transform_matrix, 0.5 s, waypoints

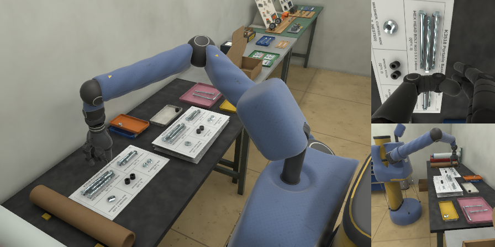R 790 26 58, 2 1 -100, 99 16 3, 6, tips 0 30 121, 15 59 178, -15 58 178. Base. Camera -91 527 881, 54 -63 -55, -77 -64 -2
matrix: -0.160 0.987 0.025 0.790 0.987 0.160 0.011 0.026 0.007 0.026 -1.000 0.058; gripper: 0.006; thumb: 0.000 0.030 0.121; index: 0.015 0.059 0.178; middle: -0.015 0.058 0.178
base: 0.000 0.000 0.000

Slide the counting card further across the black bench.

matrix: -0.643 0.765 0.038 0.807 0.765 0.644 -0.010 0.030 -0.032 0.023 -0.999 0.058; gripper: 0.007; thumb: 0.000 0.029 0.120; middle: -0.015 0.059 0.178
